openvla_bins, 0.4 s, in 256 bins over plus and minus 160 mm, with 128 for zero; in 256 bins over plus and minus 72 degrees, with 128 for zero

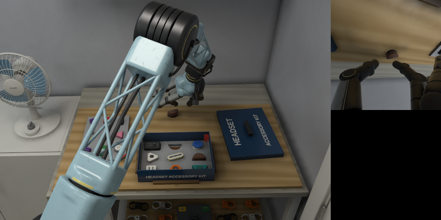R 74 -32 1380, -17 53 83, -98 1 -21, 36, tips 0 -31 176, 30 125 157, 0 29 178, -30 125 157. Base. Camera 943, -3 -78 -63

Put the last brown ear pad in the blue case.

124 127 158 131 110 116 61 128 128 128 128 128 128 128 128 128 128 128 128 128 128 128
